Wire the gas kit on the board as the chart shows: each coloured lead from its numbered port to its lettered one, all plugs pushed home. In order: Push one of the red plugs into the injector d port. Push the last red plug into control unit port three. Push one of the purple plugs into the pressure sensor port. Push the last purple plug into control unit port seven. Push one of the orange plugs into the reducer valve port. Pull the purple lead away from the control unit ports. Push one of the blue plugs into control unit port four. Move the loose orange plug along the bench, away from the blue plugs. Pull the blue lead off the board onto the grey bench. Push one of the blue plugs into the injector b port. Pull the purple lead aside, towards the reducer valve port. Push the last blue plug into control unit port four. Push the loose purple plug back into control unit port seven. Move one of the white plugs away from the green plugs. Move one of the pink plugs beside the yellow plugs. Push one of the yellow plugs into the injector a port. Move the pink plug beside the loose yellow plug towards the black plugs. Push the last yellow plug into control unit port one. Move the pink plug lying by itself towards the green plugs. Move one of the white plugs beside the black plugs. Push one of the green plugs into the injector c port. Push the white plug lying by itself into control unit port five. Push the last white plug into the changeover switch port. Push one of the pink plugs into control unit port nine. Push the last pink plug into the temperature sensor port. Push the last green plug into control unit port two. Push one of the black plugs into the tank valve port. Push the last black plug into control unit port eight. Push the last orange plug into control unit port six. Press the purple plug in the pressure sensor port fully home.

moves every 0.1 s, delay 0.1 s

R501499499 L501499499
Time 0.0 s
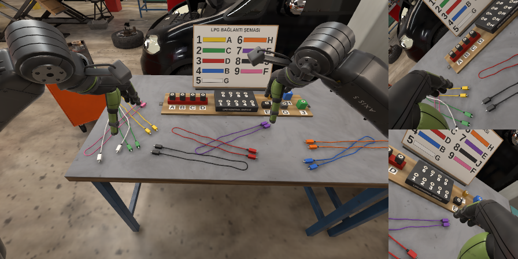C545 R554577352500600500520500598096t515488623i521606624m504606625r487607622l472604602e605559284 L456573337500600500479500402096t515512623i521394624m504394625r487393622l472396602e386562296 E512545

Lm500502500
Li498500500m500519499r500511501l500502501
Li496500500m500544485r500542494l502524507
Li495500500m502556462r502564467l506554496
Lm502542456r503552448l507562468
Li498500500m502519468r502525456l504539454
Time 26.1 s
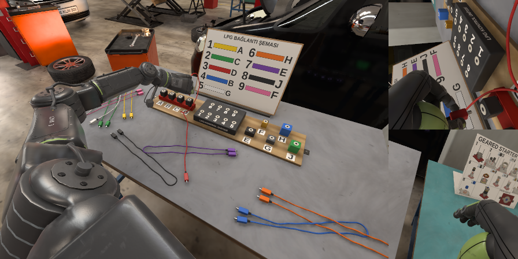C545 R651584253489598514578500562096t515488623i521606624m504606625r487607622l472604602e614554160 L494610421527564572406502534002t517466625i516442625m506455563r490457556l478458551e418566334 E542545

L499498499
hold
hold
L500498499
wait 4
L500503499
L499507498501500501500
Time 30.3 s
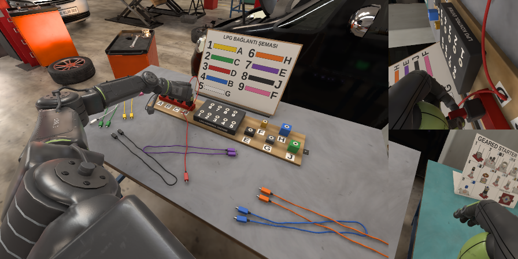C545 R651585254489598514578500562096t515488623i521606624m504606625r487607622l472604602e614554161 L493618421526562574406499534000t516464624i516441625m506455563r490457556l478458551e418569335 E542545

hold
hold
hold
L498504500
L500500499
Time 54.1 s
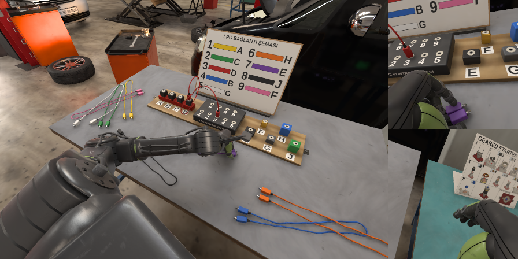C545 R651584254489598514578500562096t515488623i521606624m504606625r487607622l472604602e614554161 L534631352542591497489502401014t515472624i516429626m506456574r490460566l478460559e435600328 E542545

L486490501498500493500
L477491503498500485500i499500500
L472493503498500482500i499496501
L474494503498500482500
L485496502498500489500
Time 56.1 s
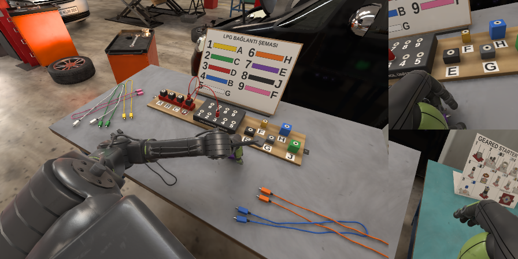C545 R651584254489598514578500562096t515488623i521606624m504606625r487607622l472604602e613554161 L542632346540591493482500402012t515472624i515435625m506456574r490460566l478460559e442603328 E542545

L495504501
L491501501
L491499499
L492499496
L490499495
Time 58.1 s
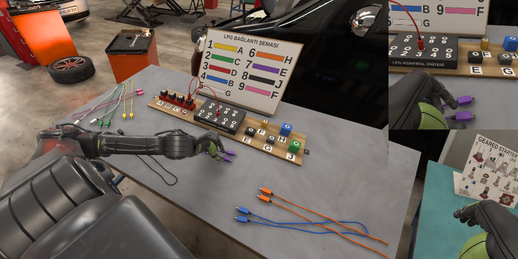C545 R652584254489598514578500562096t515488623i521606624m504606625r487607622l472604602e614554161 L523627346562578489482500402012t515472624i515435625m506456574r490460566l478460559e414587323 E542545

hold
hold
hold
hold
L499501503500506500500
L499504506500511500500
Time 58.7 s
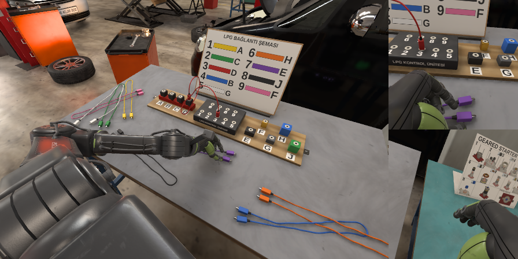C545 R651584254489598514578500562096t515488623i521606624m504606625r487607622l472604602e614554161 L523626346563576488481500402012t515472624i515435625m506456574r490460566l478460559e411584323 E542545

L499504508500513500500
L499504507500513500500
L501504503500508500500
L504506499
L506508497
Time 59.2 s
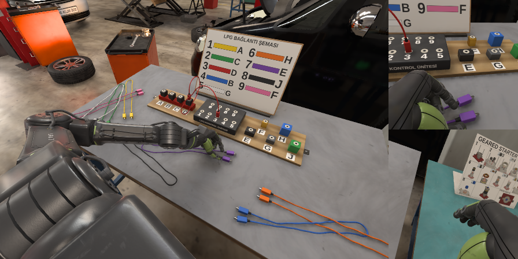C545 R651584254489598514578500562096t515488623i521606624m504606625r487607622l472604602e614554161 L523629349559577476462500407012t515472624i515435625m506456574r490460566l478460559e411578326 E542545

L507509497
L506508497
L505507497
L504505497
L502502498
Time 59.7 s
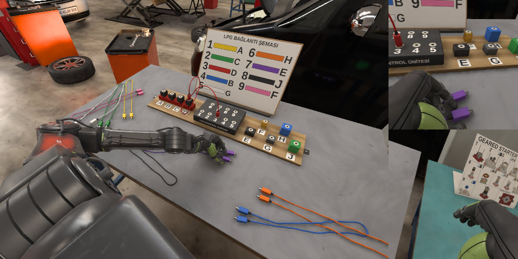C545 R651584254489598514578500562096t515488623i521606624m504606625r487607622l472604602e614554161 L527634347559577475462500408012t515472624i515435625m506456574r490460566l478460559e414584325 E542545

L501502499
hold
L500502499500500500500t500497500i500503500
hold
Lt500497500i500503500
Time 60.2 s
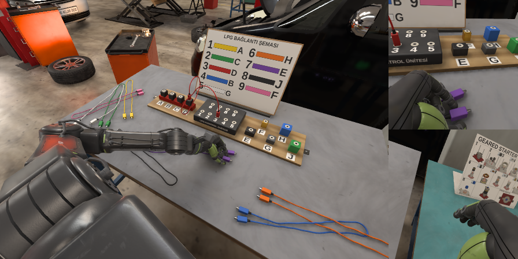C545 R651584254489598514578500562096t515488623i521606624m504606625r487607622l472604602e614554161 L527634347560576475462500408010t516471624i516436625m506456574r490460566l478460559e414585325 E542545

Lt499497500i500504500
Lt499497500i500504500
Lt499501500i500504500
Li500505500
Li500504500
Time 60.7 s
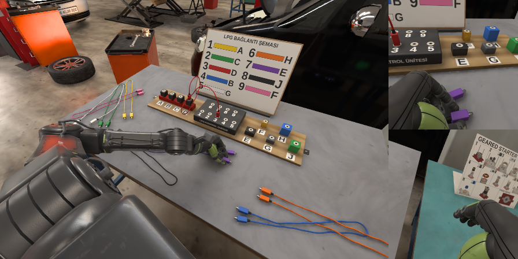C545 R651584254489598514578500562096t515488623i521606624m504606625r487607622l472604602e614554161 L527634347560576475462500408006t516469624i516441625m506456574r490460566l478460559e414585325 E542545

L500502500i501505500
Li501506500
Lt499494499i501507498r500500499
Lt501482495i503517492m500500497r500500497l501500498
Lt502471489i505526485
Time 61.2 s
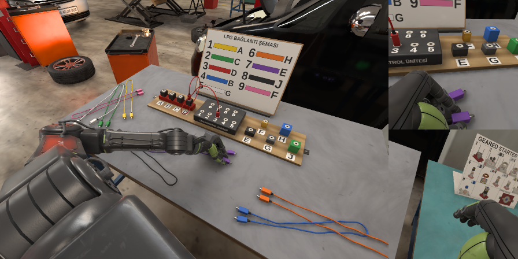C545 R651584254489598514578500562096t515488623i521606624m504606625r487607622l472604602e614554161 L528634347560576475462500408005t516471624i516446626m506456574r490460566l478460559e414585325 E542545

Lt503469487i506527485m501500497r500500497l501499497
Lt502469487m501500497r500500497
Lm500500497r500500497l500500498
Lm500500497r500500497l500500498
Lm500500497r500500497l500500498
hold
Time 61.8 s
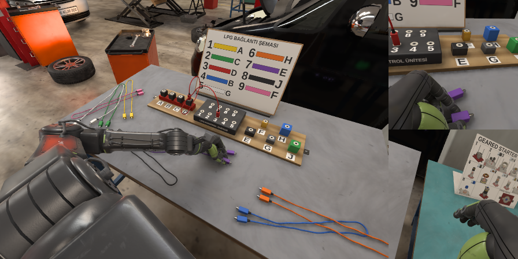C545 R651584254489598514578500562096t515488623i521606624m504606625r487607622l472604602e614554161 L527634347560576475462500408003t516469624i516446625m506456568r490460560l479460555e414585325 E542545

L500498501m500500497r500499497l500499498
L500491501
L500479501501501501500t503473490i505524488m500500497l500499498
L500468500502503504500t502481494i503517493m500500497r499499498l500499498
L502463500504506507500t501486496i502512495m500499498
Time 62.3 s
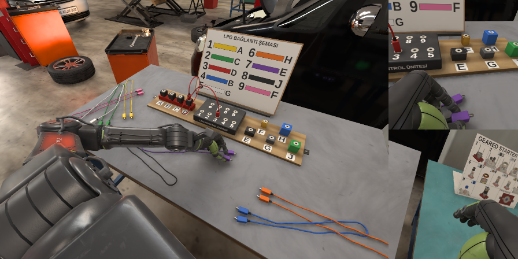C545 R651584254489598514578500562096t515488623i521606624m504606625r487607622l472604602e614554161 L527628347558578475461500408003t515469624i516446625m507456564r490459557l478458552e414583326 E542545

L504464501505509510500t502483495i503515494r499499499
L507471503506511512500t502480493i503519491r500498500
L510479504507512513500t503477492i504522490
L512486505508511512500t502479493i501520491
L512488505509511511500t504487496i497513494m500500499
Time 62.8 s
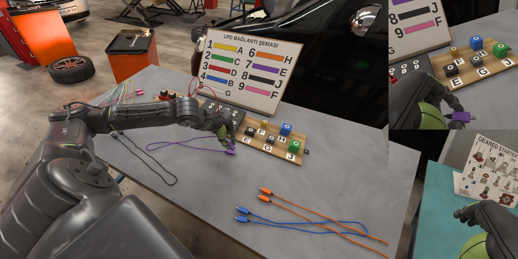C545 R651584254489598514578500562096t515488623i521606624m504606625r487607622l472604602e614554161 L531614349536590476444500417003t514468624i520446625m507455563r490457556l478458551e421578333 E542545

L512490505509511511500
L512490505509511511500i502513495
L512491504510511511500
L512491504511511510500
L511492505511511509500
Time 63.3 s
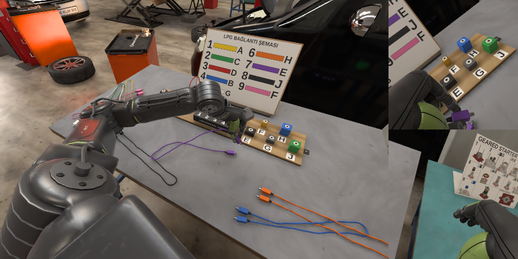C545 R651584254489598514578500562096t515488623i521606624m504606625r487607622l472604602e614554161 L537609352512599488428501430004t517468624i518445626m507455562r490457556l478458551e436580340 E542545

L511493505511511509500e522494508
L511494504512511508500
L511495504512511507500
L511496504512511507500
L511496504513512507500
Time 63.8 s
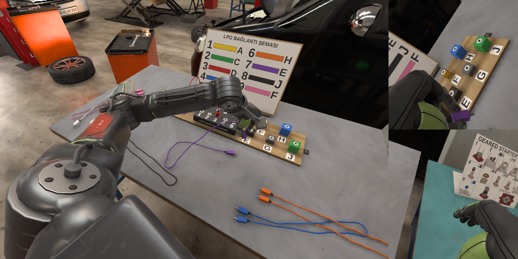C545 R651584253489598514578500562096t515488623i521606624m504606625r487607622l472604602e614554161 L542607356496600509415501447004t517468624i518445626m507455562r490457556l478458551e448578344 E542545

L510497503513511506500
L509497503513511505500
L509498504514511505500
L510499504514511504500
L510500504514512503500
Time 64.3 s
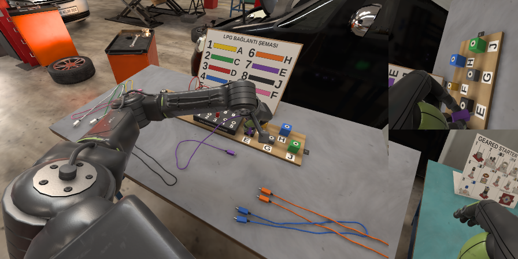C545 R651584253489598514578500562096t515488623i521606624m504606625r487607622l472604602e613554161 L548606359490593535406502467004t517468624i518445626m507455562r490457556l478458551e456577345 E542545

L509500504514512503500
L509501504514511503500
L509502504514511502500
L508503505514512501500
L507506506514512500500
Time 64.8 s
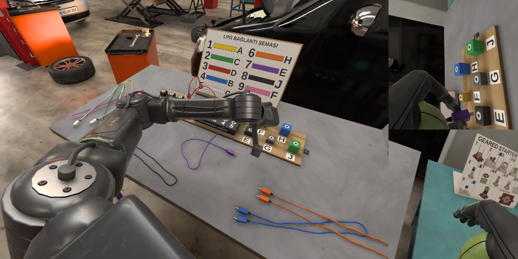C545 R651584253489598514578500562096t515488623i521606624m504606625r487607622l472604602e613554161 L554606362496580560401503489004t517468624i518445626m507455562r490457556l478458551e458577345 E542545

L505510511514511499500
L503515517513510499500
L502519521510508499500t502485496i501515494m500500501
L502520523506505499500t502487496i501514494
L501517521t502485496i502515494
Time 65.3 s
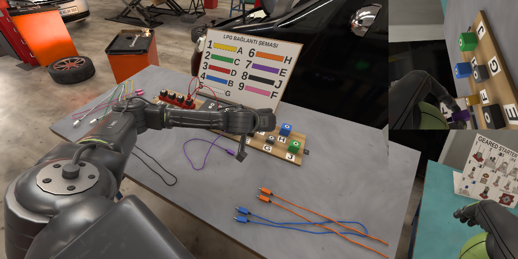C545 R651584253489598514578500562096t515488623i521606624m504606625r487607622l472604602e613554161 L558614371508564576400504508003t518468624i516445626m507455562r490457556l478458551e454580344 E542545

L500512515501501500500t501487496i502513495
L499506508
L499501503t500487496
L499499501
hold
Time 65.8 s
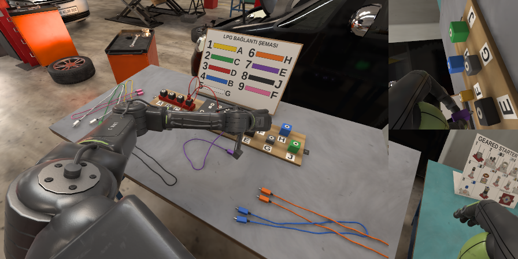C545 R651584253489598514578500562096t515488623i521606624m504606625r487607622l472604602e613554161 L559618377509563577400504509004t518468624i516445625m507455563r490457556l478458551e454582343 E542545

hold
L498501499500500503500
L497504499500500506500
L498504499t498487496
L499504499500500502500
L499504500
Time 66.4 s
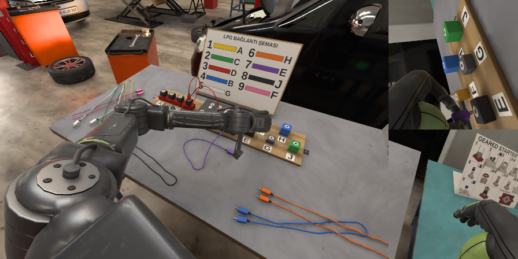C545 R651584253489598514578500562096t515488623i521606624m504606625r487607622l472604602e613554160 L558620377506564577400498509004t518468624i516445625m507455563r490457556l478458551e455581344 E542545

L498503500
L498502500
hold
Lt500484494i503517493
Lt501481493i504520491
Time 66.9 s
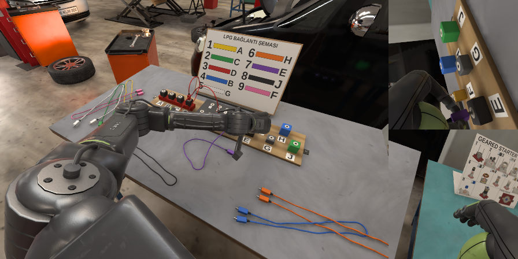C545 R651584253489598514578500562096t515488623i521606624m504606625r487607622l472604602e613554161 L558621377505564577400498509004t517468624i516444625m507455563r490457556l478458551e456582343 E542545

Lt501476491i504524489
L498502500t501474490i505527487
L498503500t502471488i506529485
L497505500t502472488i505530484e500499501
L497506501
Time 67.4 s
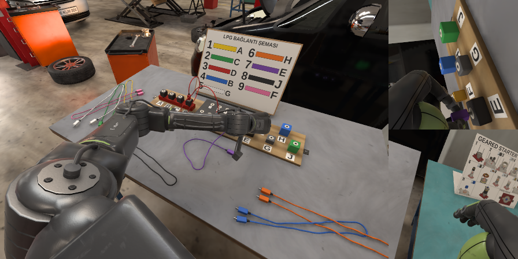C545 R651584254489598514578500562096t515488623i521606624m504606625r487607622l472604602e613554161 L558622377506563577400498509002t516467624i517444626m507455563r490457556l478458551e456582343 E542545

hold
L497504501
hold
hold
L497506501
L497508502
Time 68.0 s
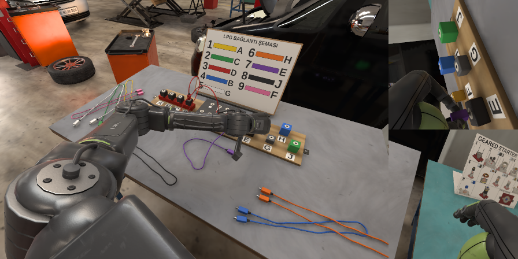C545 R651584254489598514578500562096t515488623i521606624m504606625r487607622l472604602e614554161 L558622377506563577400498509002t516467624i516444626m507455563r490457556l478458551e456582344 E542545

hold
hold
hold
L495508501
L495510501i506529485
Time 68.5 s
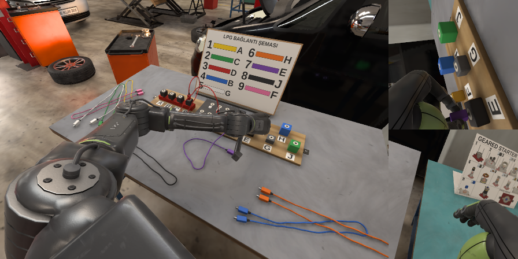C545 R651584254489598514578500562096t515488623i521606624m504606625r487607622l472604602e614554161 L558622377506563577400498509002t515467624i516444626m507455563r490457556l478458551e456582344 E542545

L495510502
L495509502
L495509502
hold
hold
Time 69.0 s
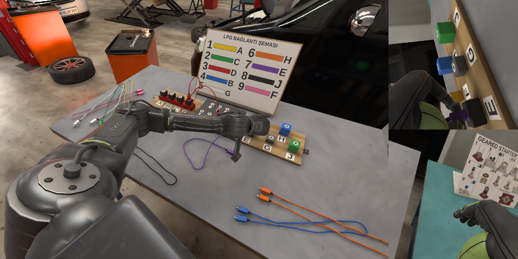C545 R651584254489598514578500562096t515488623i521606624m504606625r487607622l472604602e614554162 L558623377507563577400499510002t515466623i516444626m507455563r490457556l478458551e455583344 E542545

L498505501
L499501500
L499500500
L499499500
hold
